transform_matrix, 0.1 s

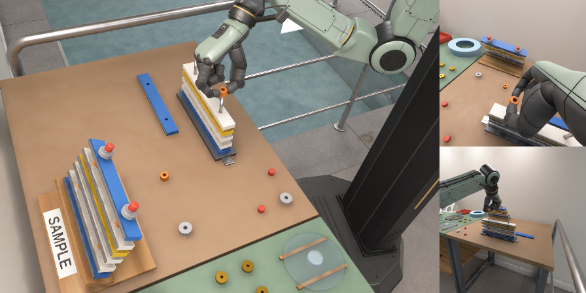R 524 4 169, -9 37 -93, 97 24 0, 5, tips 23 39 129, 24 73 131, 8 53 81, -14 50 72. Base. Camera 733 692 812, -20 -63 -75, -98 20 9
matrix: -0.224 0.971 -0.088 0.524 0.899 0.241 0.366 0.004 0.377 0.003 -0.926 0.169; gripper: 0.005; thumb: 0.023 0.039 0.129; index: 0.024 0.073 0.131; middle: 0.008 0.053 0.081; ring: -0.014 0.050 0.072
base: 0.000 0.000 0.000

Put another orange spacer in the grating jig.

matrix: -0.224 0.971 -0.088 0.523 0.899 0.241 0.366 0.004 0.377 0.003 -0.926 0.161; gripper: 0.002; thumb: 0.023 0.041 0.128; index: 0.024 0.071 0.130; ring: -0.014 0.050 0.071
